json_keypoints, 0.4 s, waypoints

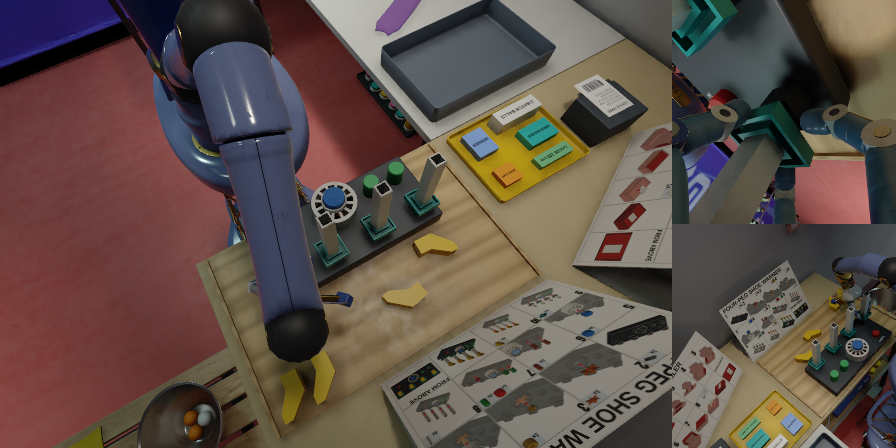R 466 -30 107, -50 -2 -87, 42 -88 -22, 49, tips 0 -37 146, 20 11 143, -32 20 146. Base. Camera 660 16 726, -37 14 -92, 48 88 -6
{"arm": {"points": [525.7, -28.3, 211.2, 451.6, -0.2, 114.8, 480.4, -60.5, 99.5], "thumb": [0.0, -36.6, 146.4], "index": [19.9, 11.3, 143.5], "middle": [-31.9, 19.6, 146.4]}, "base": [0.0, 0.0, 0.000]}

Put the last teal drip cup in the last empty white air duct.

{"arm": {"points": [525.1, -28.4, 194.9, 454.8, -7.1, 96.4, 477.3, -53.8, 84.6], "thumb": [0.0, -27.2, 144.1], "index": [20.0, 11.7, 143.4], "middle": [-22.7, 7.7, 143.1]}, "base": [0.1, 0.0, 0.000]}
